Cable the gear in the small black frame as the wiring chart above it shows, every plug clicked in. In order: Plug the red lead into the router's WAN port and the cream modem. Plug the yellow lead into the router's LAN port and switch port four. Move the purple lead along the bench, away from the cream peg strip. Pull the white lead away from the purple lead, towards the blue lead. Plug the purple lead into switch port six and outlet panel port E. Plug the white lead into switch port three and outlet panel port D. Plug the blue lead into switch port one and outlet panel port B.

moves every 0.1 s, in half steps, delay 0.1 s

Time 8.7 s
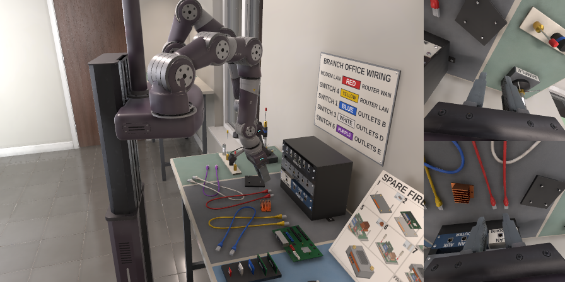C522 R548664550535593512467500594032e526541541 L548656601532593518449500586032e509536587

hold
R499498496
L497496497
hold
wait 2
R501520498500498500500
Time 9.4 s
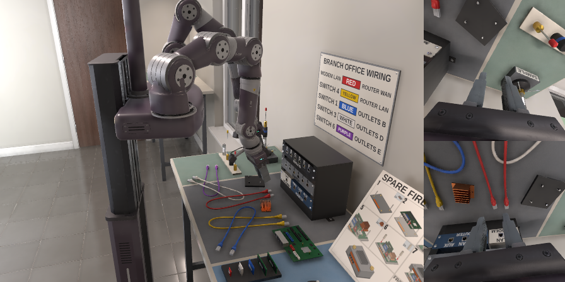C522 R548663550535593512467500594032e526541541 L548656601532593518449500586032e509536587

R503542497502496499500
R503554497502494499500
R502556499501494498500
R502550499501494498500
R499538498
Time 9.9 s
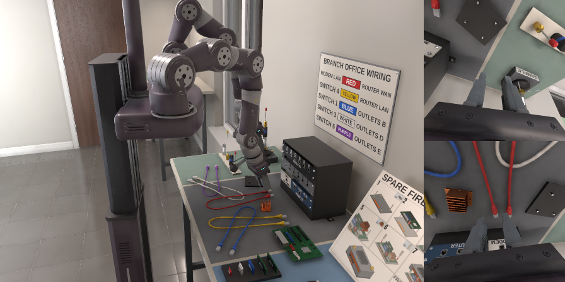C522 R549675550535593514464500593032e527552540 L548656601532593518449500586032e509536587

R499520498
R498506499
hold
R498498499500498500500
hold
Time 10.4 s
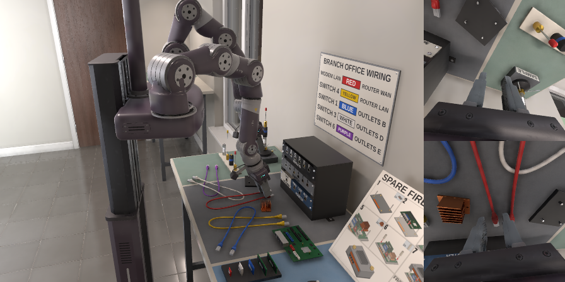C522 R549680550535593514462500593032e527558539 L548656601532593518449500586032e509536587

hold
R499500498500500500497
R499504496
R497508497501502502500
R495510497
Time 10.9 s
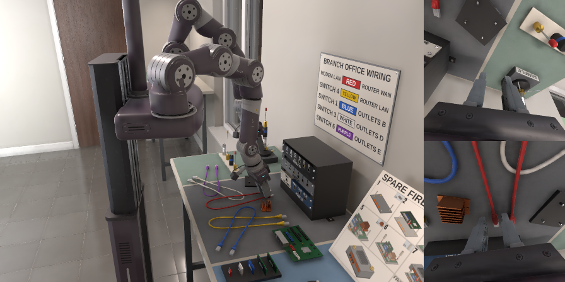C522 R549681550535593515461500592029e527558539 L548656601532593518449500586032e509536587

R498508499
R502506499
R504504499
R504504499
R504504501
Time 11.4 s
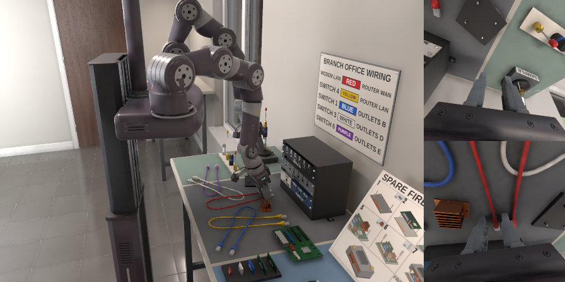C522 R550683550534593514462500593029e527561538 L548656601532593518449500586032e509536587

R504502501
R504502501
R504504501
R504504501
R504504501
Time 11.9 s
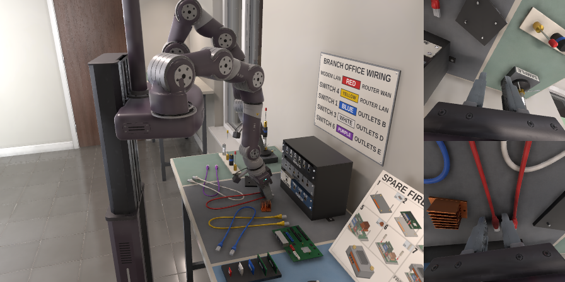C522 R551685551534593514462500593028e528562538 L548656601532593518449500586032e509536587

R498498499
hold
R499500498500500500500
R499498498
R498498499
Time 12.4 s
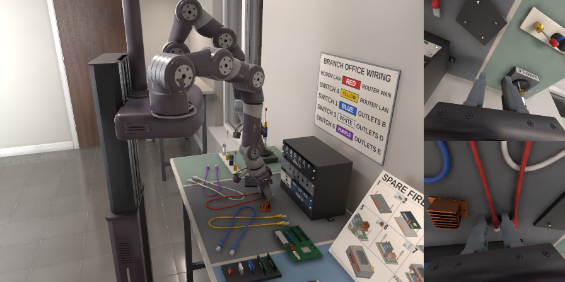C522 R551685550534593514462500593029e528562538 L548656601532593518449500586032e509536587

hold
hold
hold
R499498498500500500471
hold
hold
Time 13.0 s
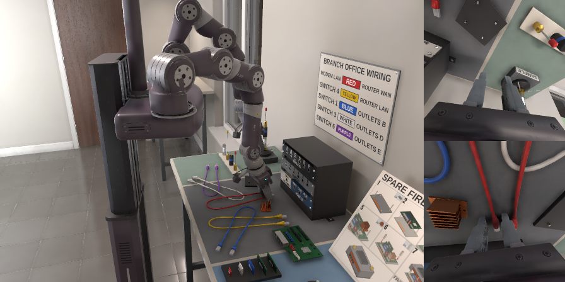C522 R551685551534593514462500593027e528562538 L548656601532593518449500586032e509536587

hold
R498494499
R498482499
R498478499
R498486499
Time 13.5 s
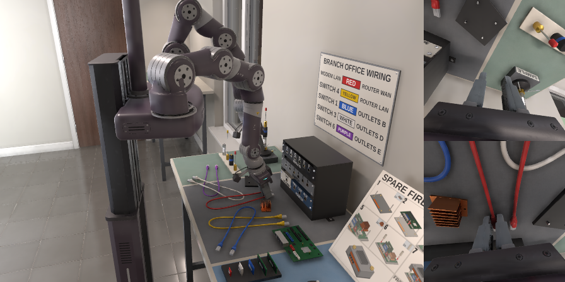C522 R551683550534593514462500593012e528561538 L548656601532593518449500586032e509536587

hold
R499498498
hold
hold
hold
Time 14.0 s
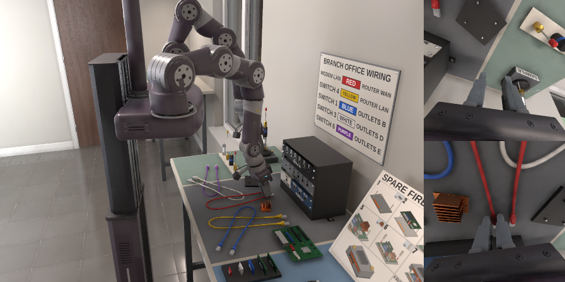C522 R551681550534593514462500593009e528559538 L548656601532593518449500586032e509536587

hold
R491492496500502500532
R484486494
R482484495
R484488496
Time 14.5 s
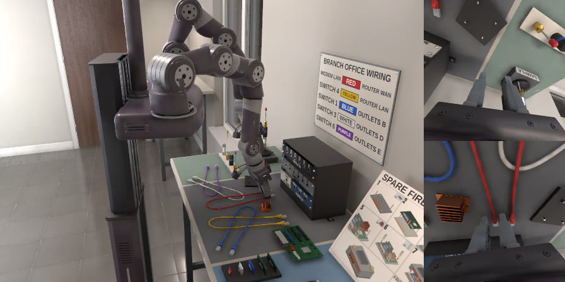C522 R549680550534593514463500593032e527557539 L548656601532593518449500586032e509536587

R491492498
hold
hold
hold
R499500498500500500494
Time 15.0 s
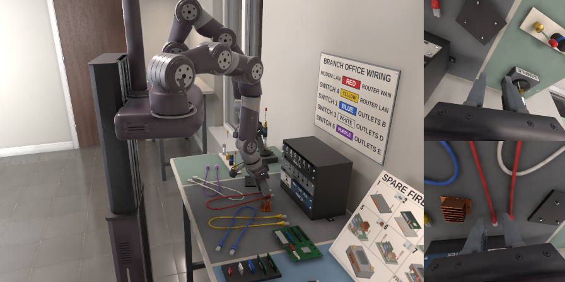C522 R548679550534593514463500593032e527556540 L548656601532593518449500586032e509536587

R501504498
R502508499
R502508499
R504508499
R504510499
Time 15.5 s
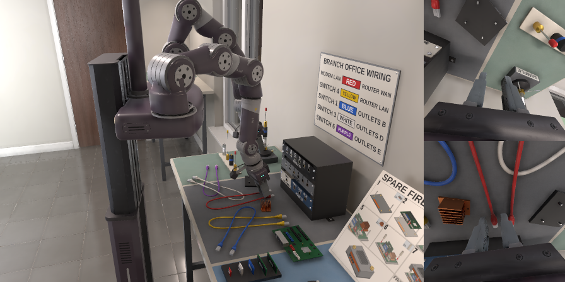C522 R549680550534593514463500593026e527558539 L548656601532593518449500586032e509536587

R502510499
R502508499
R501508498
R504506499500502500500
R504504501
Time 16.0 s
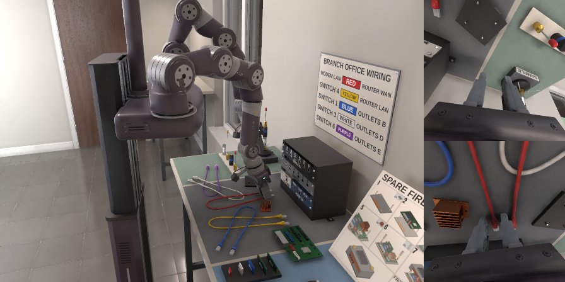C522 R550684550534593513463500593026e527561538 L548656601532593518449500586032e509536587

R506502500
R504502499
R504502499
R504504501
R504504501
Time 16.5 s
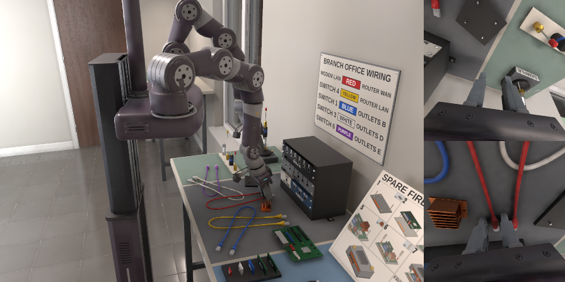C522 R552685551534593513464500593026e527562538 L548656601532593518449500586032e509536587

R504506501
R498498499
hold
R499500498
hold
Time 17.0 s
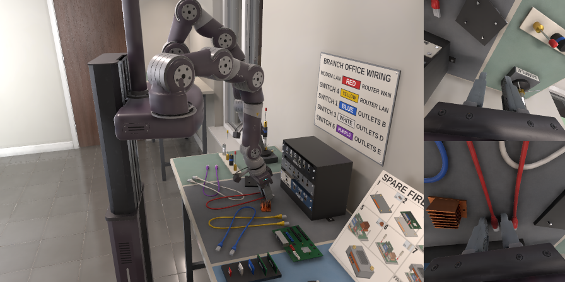C522 R552685551534593513464500593026e527562538 L548656601532593518449500586032e509536587

hold
hold
hold
R497498497500500500474
hold
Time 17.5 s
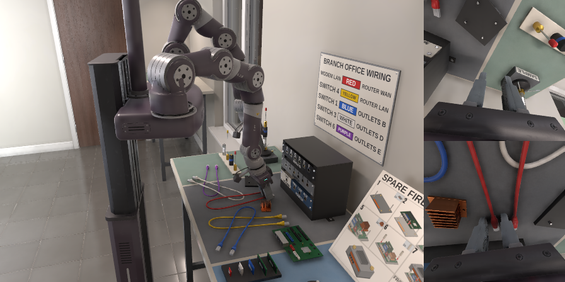C522 R552685551534593513464500593026e528562538 L548656601532593518449500586032e509536587

R498498499
hold
hold
R499488498
R499478498
R498482499
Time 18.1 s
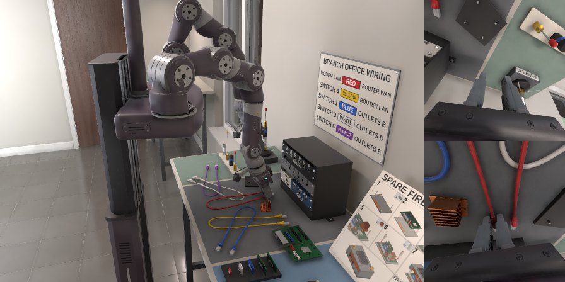C522 R552682550534593513464500593012e528560538 L548656601532593518449500586032e509536587

R498492499
hold
hold
R500480494502500499500 L496502472
R504462484504500501500 L494506441
R511456464509500504500 L491510417
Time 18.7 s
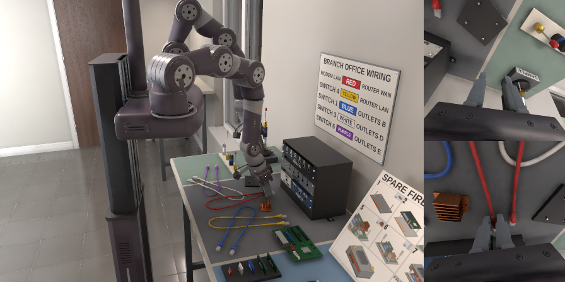C522 R552680550534593514464499593012e528558538 L548656599532593518449501586032e509536585

R518462445516500506500 L489512401
R523474433519500507500 L490512393
R525488428521500509500 L490514393e516510418
R522494429521500509500 L489514395e509512421
R520496438518500505500e521502442 L489512403498502501500e491516430
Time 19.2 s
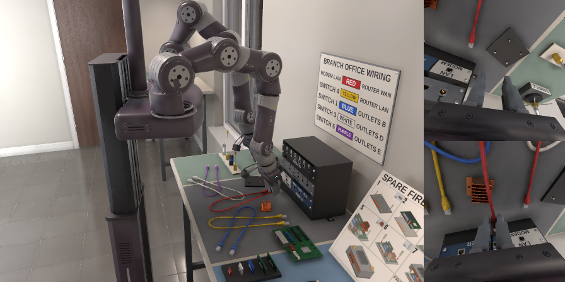C522 R557672536529592527464484592012e540550519 L546660574532593519449500586032e513538566

R514496452512500505500 L491510424
R510494468509498504500 L491506446
R503498482 L494502473
hold
R499498502500500500500
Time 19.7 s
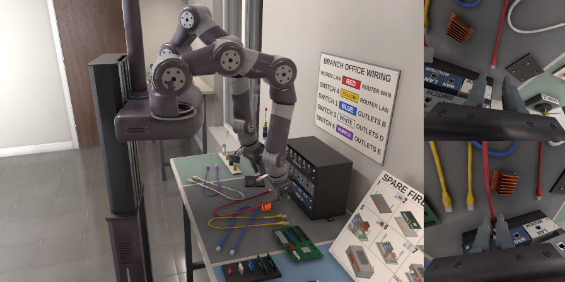C522 R561671524525590537465473590012e546551502 L544662556532593519450500586032e511541553

hold
hold
hold
hold
R499498502
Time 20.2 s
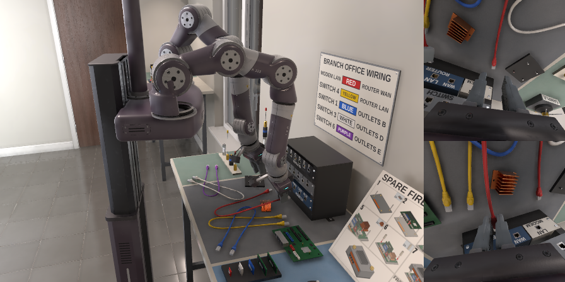C522 R562671525525590537465473590012e546551502 L544662556532593518450500587032e511541553

hold
hold
hold
L505522503500496500500
L512544505501492502500
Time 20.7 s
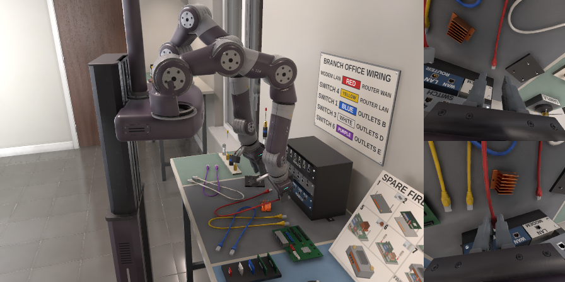C522 R562671525525590537465473590012e545551502 L545663556532593518450500586032e511541553

L516558506500490500500
L514560506500490500500
L505552505
R496498501 L501540502
L498522501
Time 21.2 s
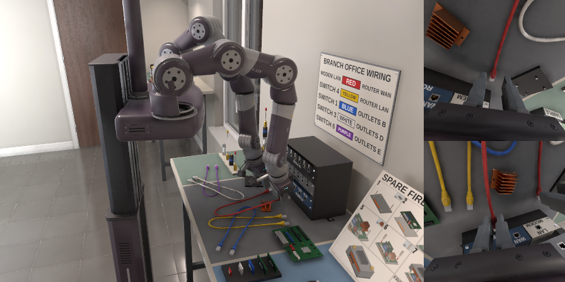C522 R562671525525590537465473590012e545551502 L548678557529593521443499582032e516556552

hold
hold
L500498500
hold
L500504500
L500508500499498498500
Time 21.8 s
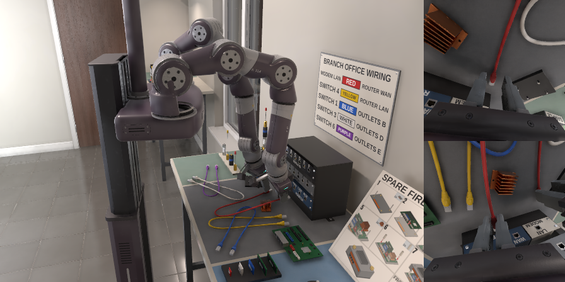C522 R562671525525590537465473590012e545551502 L548680557530593521444499583032e516559553

L502508501
L501508502
L502510501
L502510499e493514506
L502508501
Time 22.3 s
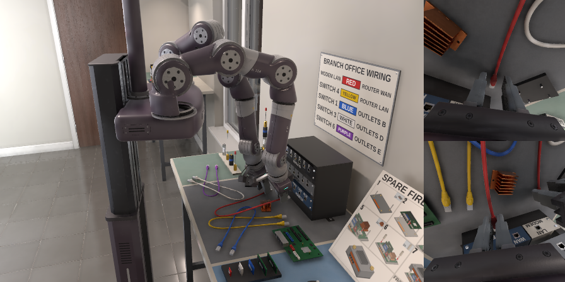C522 R561671525525590537465473590012e545551502 L549683558530593521443500582032e516562553

L503504503
L504502505
L503502503
L501504504
L502504506
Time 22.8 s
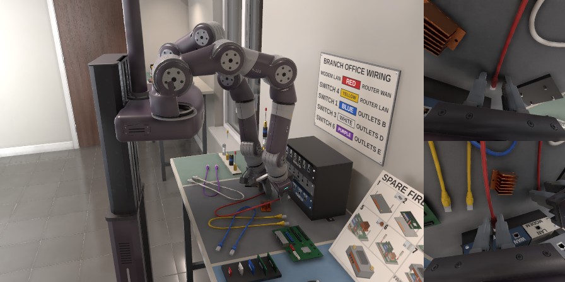C522 R561671525525590537465473590012e545551502 L550685558530593521443500582032e515564554

L504504505
L504502505
L498498501
hold
hold
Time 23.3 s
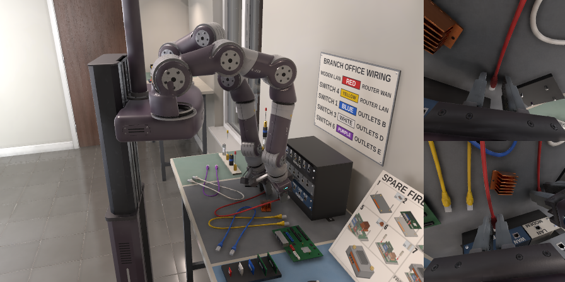C522 R561671525525590537465473590012e545551502 L551685559530593521443500582032e516565555

hold
hold
hold
hold
L498498501499500498468
hold
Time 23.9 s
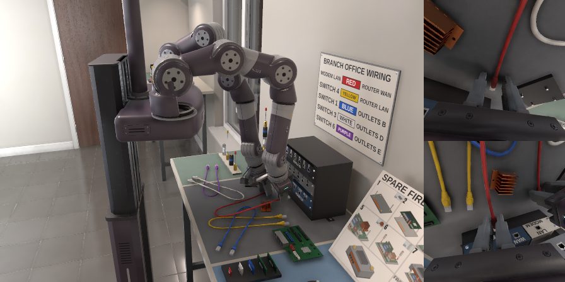C522 R561671525525590537465473590012e545551502 L551685559530593521443500582032e516565555

L498498501
hold
L498496501
L498486501
L498478501e495482505
L496484501e495488505
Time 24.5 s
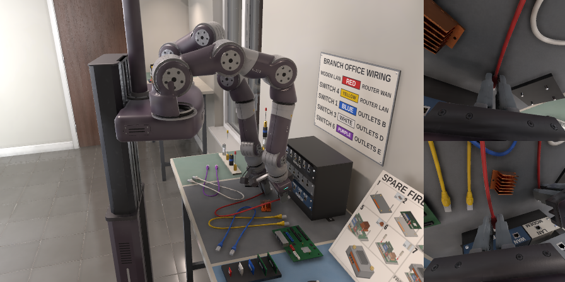C522 R562671525525590537465473590012e545551502 L551683559531593521443501582012e514563555

L496494501e501496502
Le502500501
hold
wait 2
L499498502
hold
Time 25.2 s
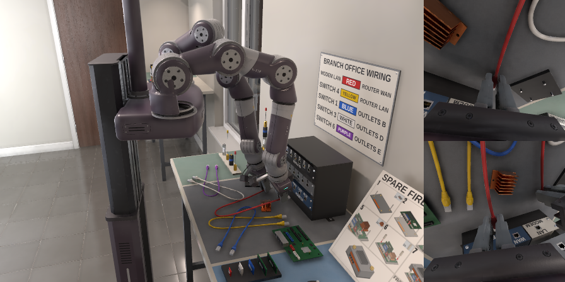C522 R562671525525590537465473590012e545551502 L551682559531593521443501582012e514562555

hold
hold
R498480501 L498472501
R498462501 L498440501
R498444499 L498416501
R498434499499502498500 L496402501501500502500
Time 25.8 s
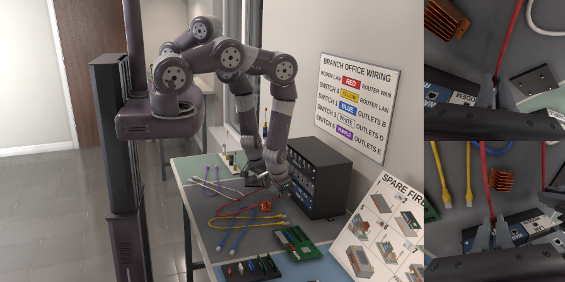C522 R562668525525590537465473590012e545547502 L551676559531593520443501582012e514556556

R498426494498504499500 L495392504501502502500
R499422490495506497500 L493390504501506502500
R500424485493508496500 L485396504502516499500
R501424481492510494500 L479398506502526499500
R500424477490512493500 L481400520502534499500
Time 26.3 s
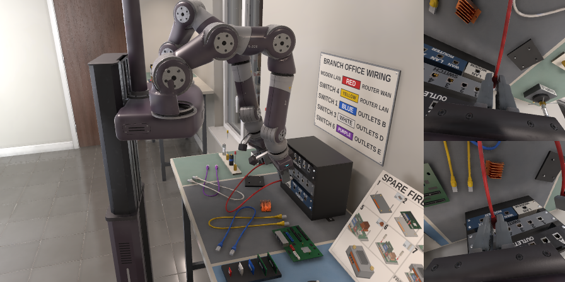C522 R562648522529590533468477592012e542528502 L550649559532593518448501586012e509530559

R499426473490514493500 L489408534502534499500
R500428471487516491500 L506414550503532497500
R501428468487516491500 L523420560503528497500
R503426466487518491500 L532424553503524495500
R503428466487518491500 L533432536504520493500
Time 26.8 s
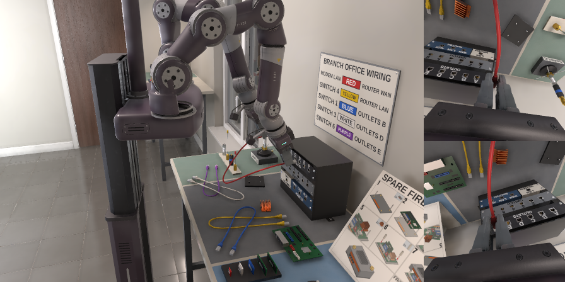C522 R562626514540590518481489597012e531504501 L550623570539592507478501598012e497506574

R500434469487516491500 L530448518504518491500
R501442473488514493500 L525460507502514491500
R500456479490510494500 L521470500502512491500
R500466485495506495500 L520474498502510491500
R500482492497504497500 L512486499501506496500
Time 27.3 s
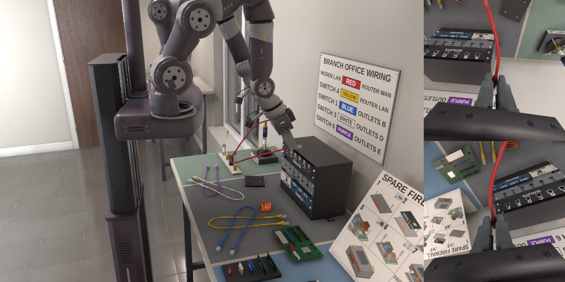C522 R563612507547588505492499600012e522494500 L557612574546589504491500600012e494502577

R499494498 L502494499
hold
hold
hold
hold
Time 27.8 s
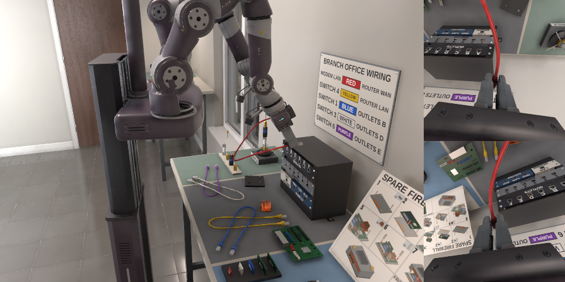C522 R563610506548587503494500600012e521492500 L559610574548588503494500600012e493502577

L496498499
hold
hold
hold
R498502499e498506499 L498504499e502504499
R498516499e498518499 L496516499e502516499
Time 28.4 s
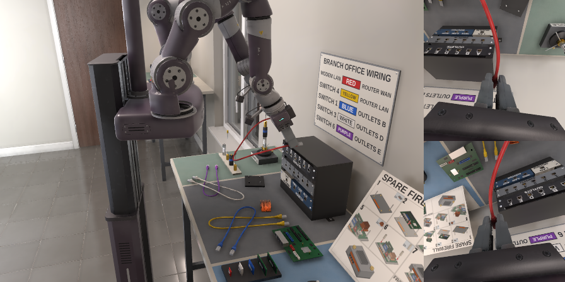C522 R563610506548587503494500600012e521492500 L559610574548588503494500600012e493502577

R498532499e504532501 L496532499e502532499
R498540501e509538502 L498538501e500540500
R498536501e504538501 L498536501e500538500
R498530501e498532501 L498532501e500534500
R496532499e500534500 L496532499e500534500
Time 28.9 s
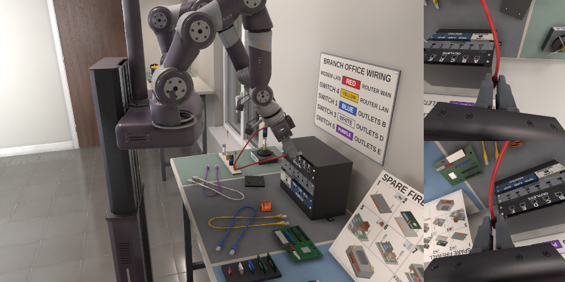C522 R563619506548587503494500600012e522500501 L559619574548588503494500600012e494510577

R496532499e500534500 L496532499e500534500
R498528501e498530499 L498530499e500532500
R498520501e491524496 L498522501e500524500
Re491512496 Le500510500
hold
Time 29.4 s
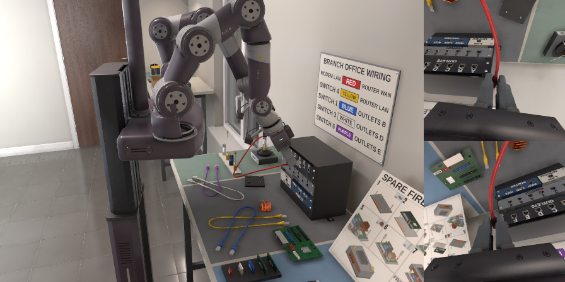C522 R563627506549587503494500600012e521509500 L559627574548588503494500600012e493518577

hold
hold
hold
R500516521501496502500 L482500501502494493500e487502498
R500534546500492506500e510514514 L463502502502486487500e483496492
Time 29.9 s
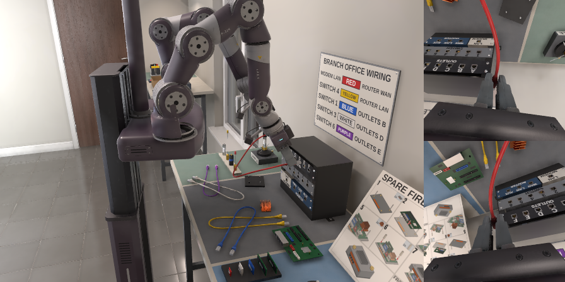C522 R563628508548588504493500600012e521510501 L557627574549587504492500600012e492518577

R496550568500488508500e529542550 L449502510501478483500e485490490
R492560581500486508500e526526534 L443504525500472485500e495490489
R485568585498484509500 L452528536499474496500e517506495
R480570583498484509500e518562570 L474556539498480509500
R477564573500486508500e519556565 L503574532496492516500
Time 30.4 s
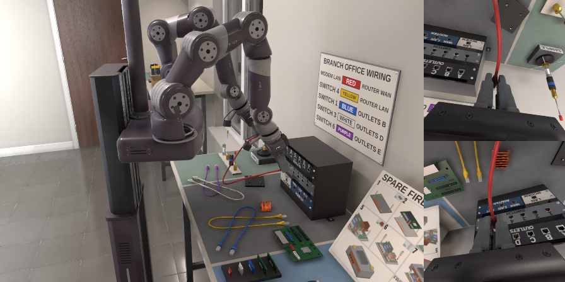C522 R561643526540591507482501598012e525521514 L546631580554583515473500596012e491517575

R478564560500488506500 L520586526495504520500
R491554540501492504500 L519572517497506518500
R504544522501496502500 L513548511498506513500
R510540507 L505522503
R513538502 L500506500
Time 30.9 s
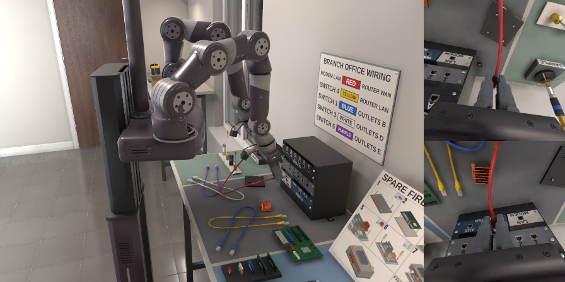C522 R559659538536593509475500597012e530537526 L550649585541591511475500597012e504531579

R515534502
R515530502
R509518502
hold
R498498499
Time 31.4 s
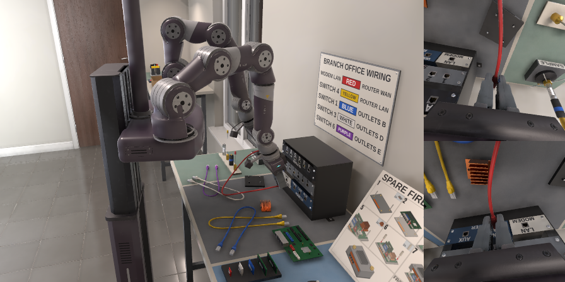C522 R563666539536593509475500597012e532544527 L550650585541590511475500597012e504531579

hold
hold
hold
L499498498
R499498498 L501498498
hold
